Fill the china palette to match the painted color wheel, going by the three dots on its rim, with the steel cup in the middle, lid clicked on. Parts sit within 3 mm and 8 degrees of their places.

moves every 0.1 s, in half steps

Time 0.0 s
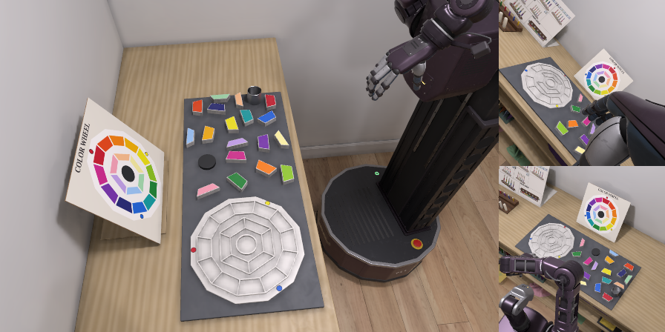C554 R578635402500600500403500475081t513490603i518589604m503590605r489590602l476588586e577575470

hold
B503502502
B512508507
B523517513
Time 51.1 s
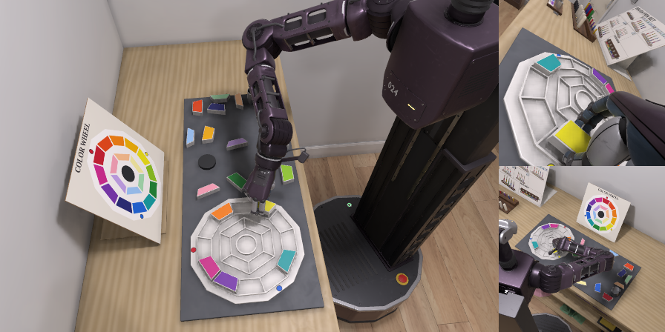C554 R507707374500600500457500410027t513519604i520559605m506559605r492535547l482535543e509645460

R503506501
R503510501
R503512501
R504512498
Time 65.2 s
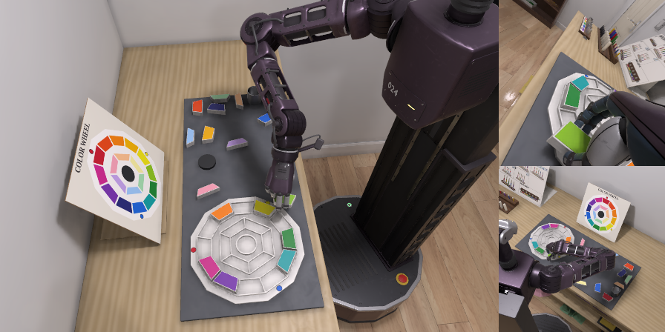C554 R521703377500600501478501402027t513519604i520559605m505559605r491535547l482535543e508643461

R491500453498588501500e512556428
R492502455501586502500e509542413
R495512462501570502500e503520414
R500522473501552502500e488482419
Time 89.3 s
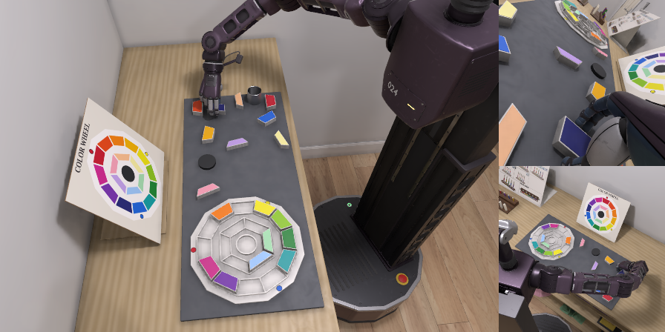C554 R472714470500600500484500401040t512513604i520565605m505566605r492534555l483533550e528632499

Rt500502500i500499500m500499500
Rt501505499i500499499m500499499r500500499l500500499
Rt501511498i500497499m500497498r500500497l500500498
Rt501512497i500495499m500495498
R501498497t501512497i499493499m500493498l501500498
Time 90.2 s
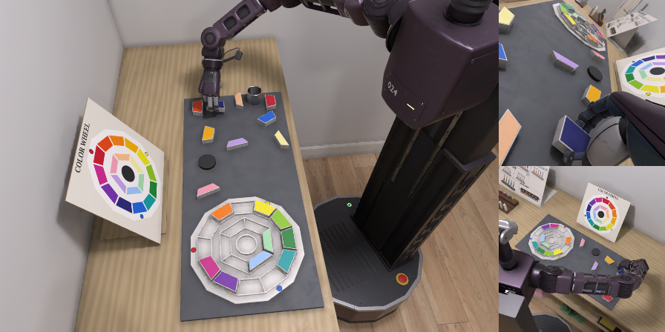C554 R472709470500600500484500401027t513520604i520559605m506560605r492534551l483533547e529629501

R514458436500496500500e501474506
R519478400500494500500r500500498l500500498
R521490377500494500500
R524498362499494498500
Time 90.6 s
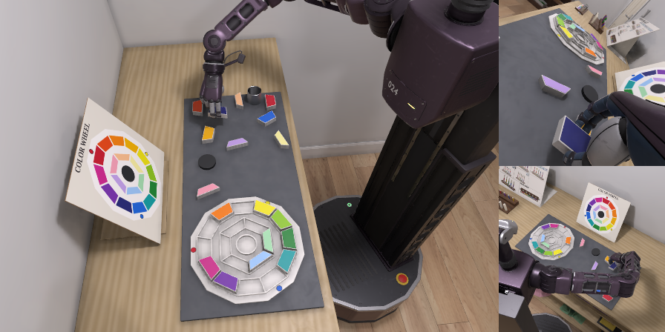C554 R476703454500600500487500401027t513520604i520559605m506560605r492534549l482533544e528626501

R524498362500494500500
R526498361498494501500r499501499l500501499e457506456
R526498361498494501500e452506447
R524498362500494500500
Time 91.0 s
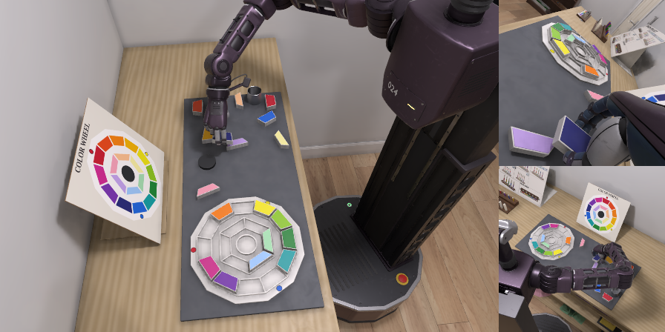C554 R480703427500600500491500400027t513520604i520559605m506560605r492534548l482534543e520628492

R524498362500494500500
R526498361500492500500
R527498363r500501499l500501499e450506411
R529498362500494500500e454508400
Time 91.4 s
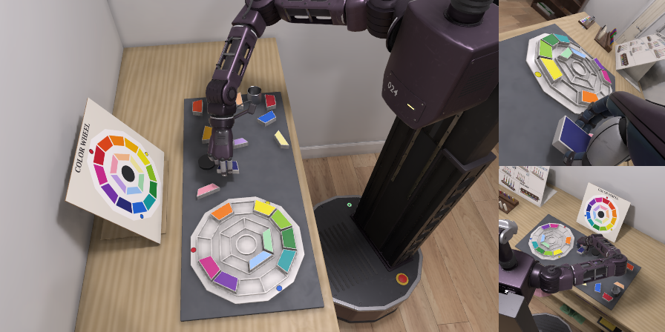C554 R485703400500600500495500400027t513520604i520559605m506560605r491535547l482534543e510630477

R525498364498494501500e461508397
R526498361498492501500e468512387
R526498361498494501500e475510383
R526498361500494500500
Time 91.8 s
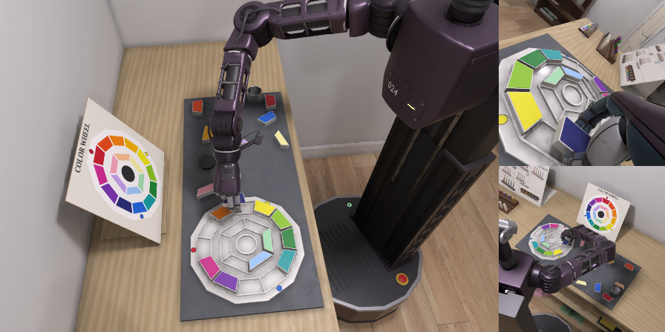C554 R490703374500600500500500400027t513520604i520559605m506560605r491535547l482535542e504632455

R525498364500494500500
R527498363498494501500
R526498365499494503500
R525498364499494503500e528514369
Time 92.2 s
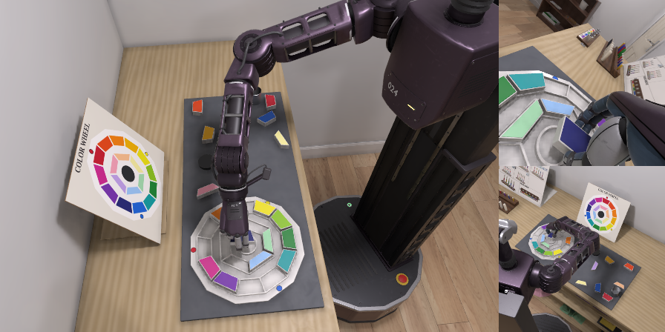C554 R494703348501600500504500400027t513520604i520559605m506560605r491535547l482535542e504635431

R524502366501494502500e541516365
R520512390498494501500e548524388
R516522422
R507518459
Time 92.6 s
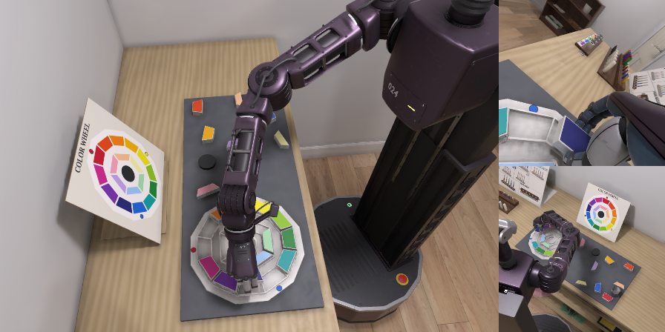C554 R498705326501600500508500400027t513520604i520559605m506560605r491535547l482535542e513639409

hold
R500502500
hold
hold
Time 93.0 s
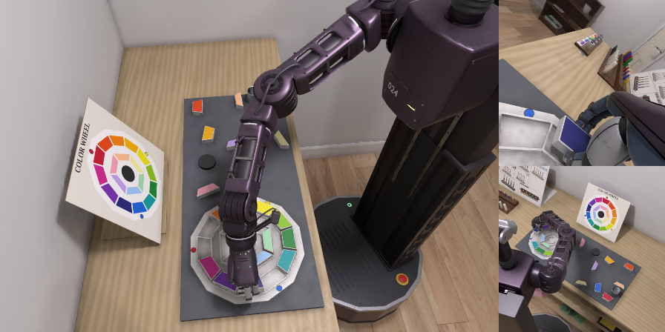C554 R499706324500600499508499400027t513520604i520559605m506560605r491535547l482535542e515641406

hold
hold
R501500502
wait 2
R503498501
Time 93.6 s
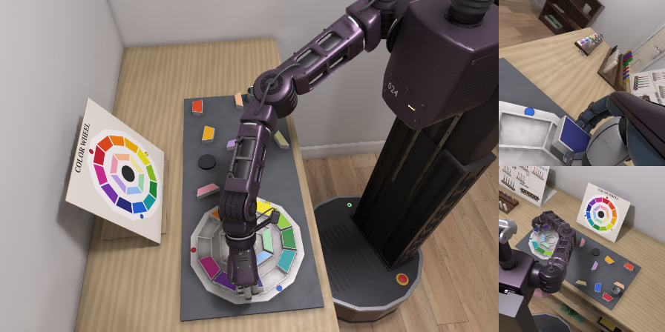C554 R498707324500600499508499400027t513520604i520559605m506560605r491535547l482535542e515641407

hold
hold
R502502499
R502506499
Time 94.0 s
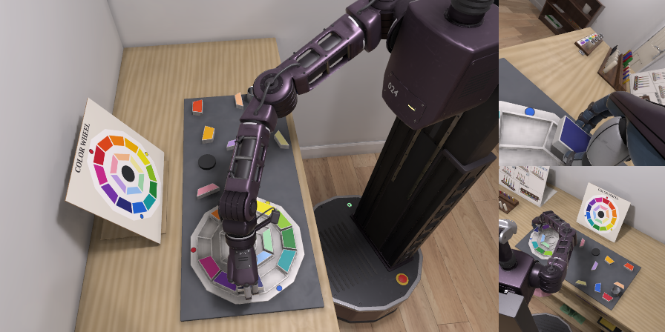C554 R498706324500600499508499400027t513520604i520559605m506560605r491535547l482535542e515641407

R504510500
R504512500
R504512500
R502512499
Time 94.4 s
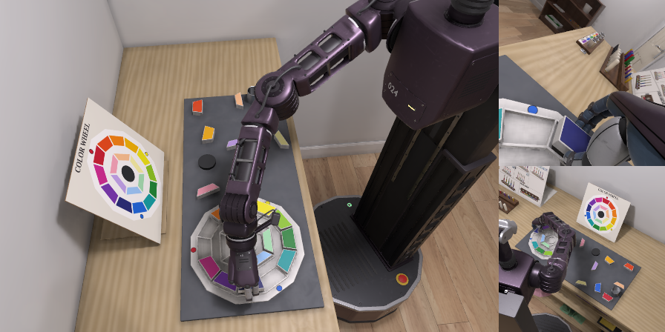C554 R499709324500600499508499400027t513520604i520559605m506560605r491535547l482535542e516642406

R502512499
R502512499
R502510499
R502506499
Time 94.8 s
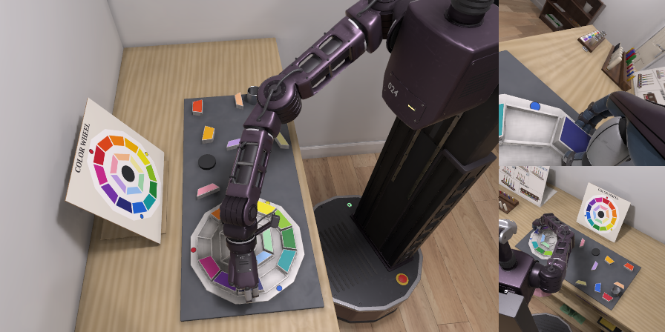C554 R499711324500600500508500400027t513520604i520559605m506560605r491535547l482535542e517644405

hold
hold
R503502501t500510498i500495499m499496500r500501500
Rt500503500i500498500m500499500
Rt500499500i500501500m500501500r500499500
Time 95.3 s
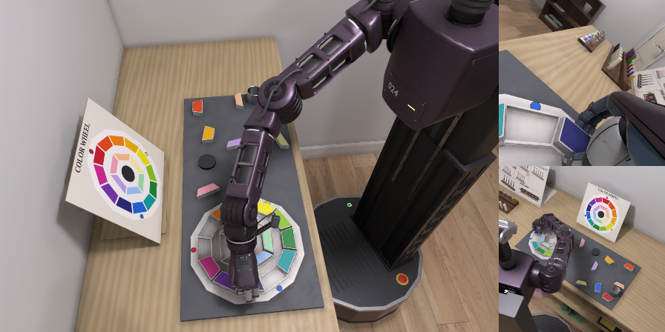C554 R499712324500600499508499400028t513519604i520559605m505559605r492536547l482535542e517644405

R500500500t500497500i500503500m501503500r500499500
R502486499t500496500i500506500m500506500
R502468504t500495500i500507500m500507501r500499502l501498502
R500460531i500504500m500504501r500499505l500498504
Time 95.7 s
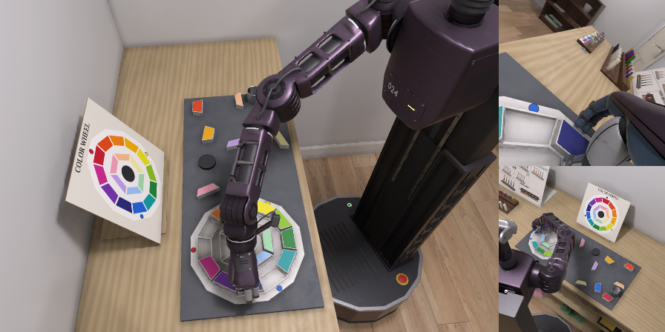C554 R499710324500600499508499400035t512516604i520563605m506563605r492535547l482535542e516643406

R496464566502498499500t500498500r500499504l500499503
R492478604502494499500r500501505l500500505
R490490627500492500500r500500504
R490498640500492500500
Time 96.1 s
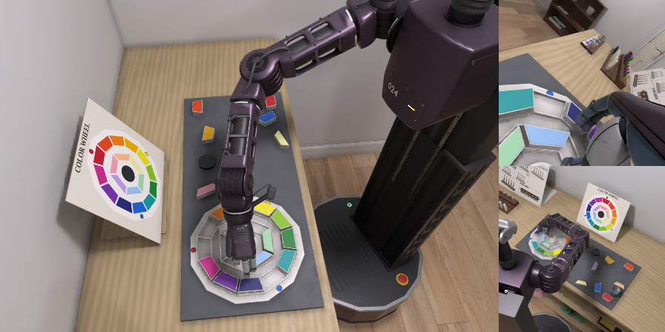C554 R497705338500600500510500401041t512513604i520566605m506566605r492534552l482533547e507638425

R492500644500492500500r500500502e479488637
R492500644502492499500l500500501e492488630
R492500641501490497500r500500501e503488627
R492500639501490497500
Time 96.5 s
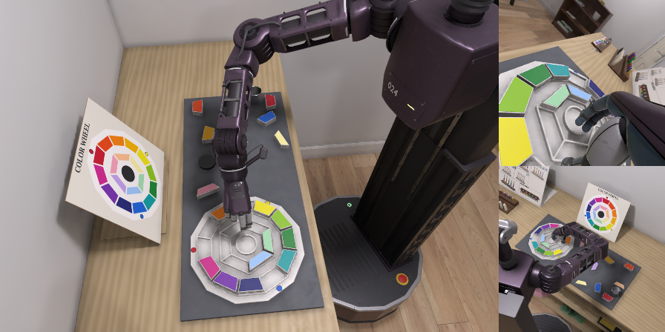C554 R495704368499600499516500401041t512513604i520566605m506566605r492534555l482533550e504636451

R492500639502492499500
R490500640502492499500
R490500640502492499500
R491500642502490499500e544486601
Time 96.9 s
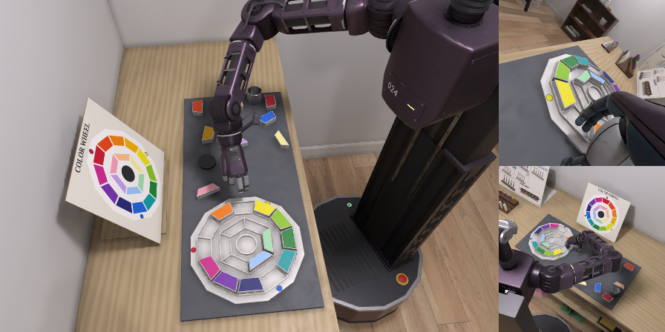C554 R492704395500600500521500402041t512513604i520566605m506566605r492534555l482533550e510635473

R491500642500492500500e547482593
R492500639500492500500e550480585
R492502635500492500500e548486572
R493516610502494499500e537492549
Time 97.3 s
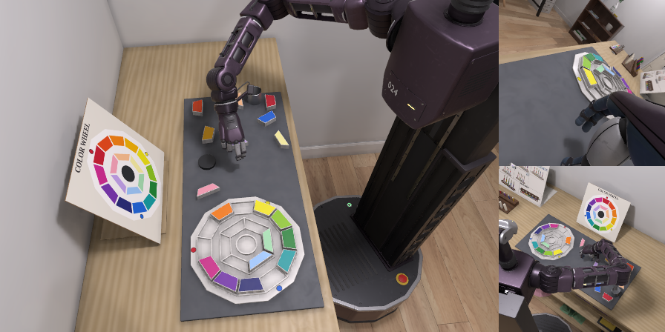C554 R490705422499600499526500404041t512513604i520566605m506566605r492534555l482533550e519631490

R493528579502496499500
R498526541
hold
hold
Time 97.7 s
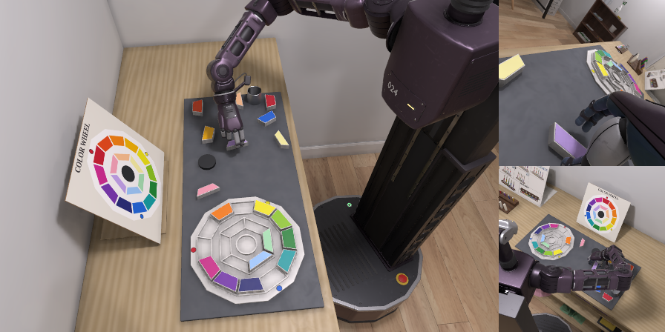C554 R489709433500600500528500404041t512513604i520566605m506566605r492534555l482533550e522632493

hold
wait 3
R500498496
hold
hold
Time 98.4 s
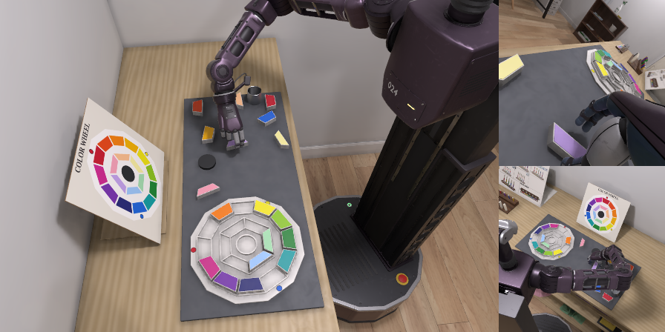C554 R489709433500600500528500404041t512513604i520566605m506566605r492534555l482533550e522632493

hold
R503518496m499499500
R503534496500498500500t500505500i500497500m499497500
R501532497t500503500
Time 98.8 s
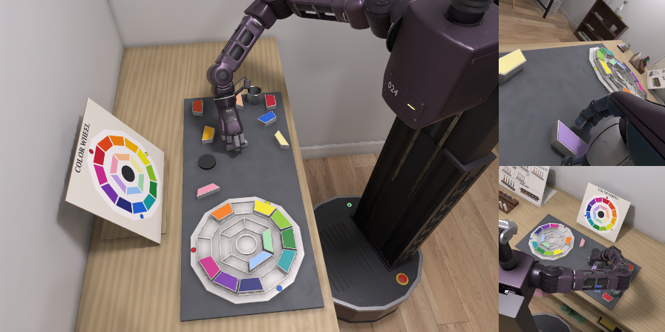C554 R489713433500600500529500404037t512515604i520565605m505564605r492534555l482533550e521633492

Rt500505499m500497499
Rt501500500m500499500
Rt500499500i500499500
hold
Rt500511500i500488500m500489500
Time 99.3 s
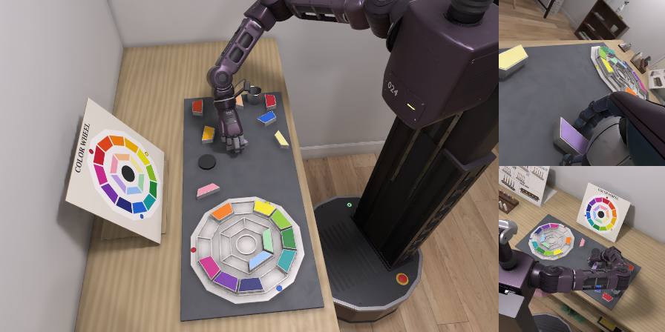C554 R489714433500600500529500404035t513516604i520563605m505563605r492534555l482533550e521635491

Ri500488500m500488500
Rt500511500i500489500m500489500
Rt500499500i500496500m500497500
Rt500504498i499497498m500498498
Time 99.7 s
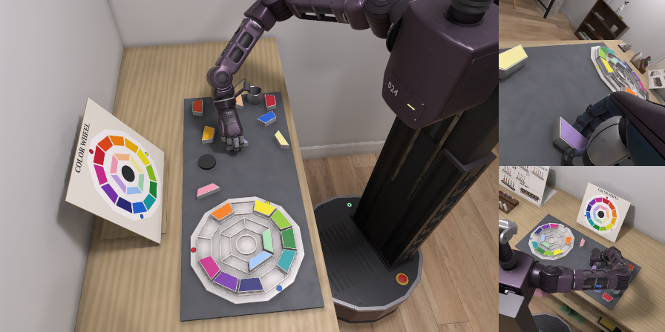C554 R489714433500600500529500404019t513522605i520553606m505554606r492534555l482533550e521635491

Rt501510497i499495498m500496497r500500498l501500498
Rt502516495i499494497m500495497
Rt501514496i499494498r500500497
Rt501514496i499493498m500494498l501500498
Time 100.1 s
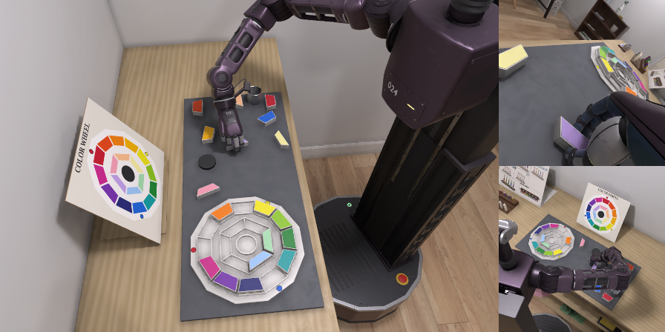C554 R489714433500600500529500404017t513524604i520553605m505554605r492534553l482533548e521635491

R502496499r500500498
R502480499r500500498l500500498
R502454499
R502442481500504500500r500500498l500500498
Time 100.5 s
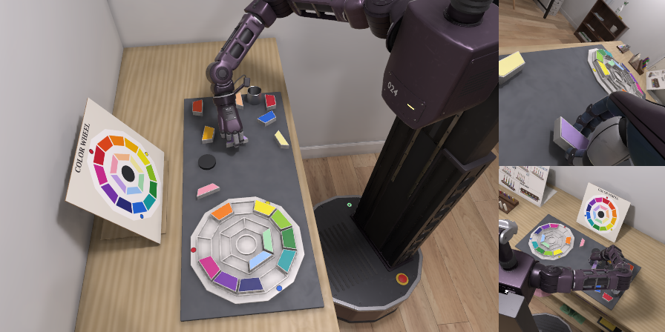C554 R489708433500600500529500404017t513524604i520553605m506553605r492534551l482533546e522633493

R503450452500510500500
R503470414500518500500r500500498l500501498
R503486386500526500500e461502452
R502494366500530500500e454504436
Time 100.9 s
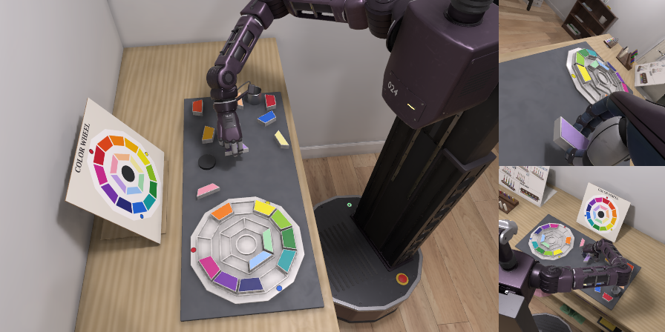C554 R489703416500600500516500401017t513524604i520553605m506553605r492534549l482534544e518631489

R504498361500532500500r500501499l500501499e449504422
R506498360500532500500
R506498360498532501500
R503498359498532501500
